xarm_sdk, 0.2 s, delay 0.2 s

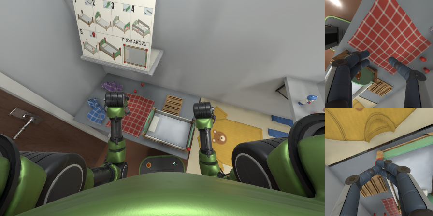R 385 -244 144, 0 0 -100, -80 61 0, 0, tips 0 -3 143, 12 2 145, -12 5 145. L 463 208 171, 0 0 -100, 98 21 0, 42, tips 0 30 145, 12 -29 147, -12 -29 147. Base. Camera 95 -3 844, 47 -3 -88, -6 -100 0
right.set_servo_cartesian([384.6, -243.8, 144.0, 180.0, 0.1, -127.3])
right.set_gripper_position(0)
right.move_thumb(0.0, -2.6, 142.7)
right.move_index(11.5, 2.2, 145.4)
right.move_middle(-11.5, 4.8, 144.6)
left.set_servo_cartesian([462.5, 208.1, 171.3, -179.9, 0.1, 102.4])
left.set_gripper_position(282)
left.move_thumb(0.0, 30.2, 145.2)
left.move_index(11.5, -28.7, 146.6)
left.move_middle(-11.5, -28.8, 146.6)
base.move(0.0, 0.0, 0.0)

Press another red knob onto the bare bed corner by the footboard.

right.set_servo_cartesian([385.0, -244.2, 129.3, 179.8, 0.0, -127.3])
right.set_gripper_position(3)
right.move_thumb(0.0, 22.6, 124.2)
right.move_index(11.5, -18.7, 132.5)
right.move_middle(-11.5, -15.6, 133.1)
left.set_servo_cartesian([462.2, 208.1, 171.5, -179.8, 0.0, 102.4])
left.move_index(11.5, -28.9, 146.6)
left.move_middle(-11.5, -28.9, 146.5)
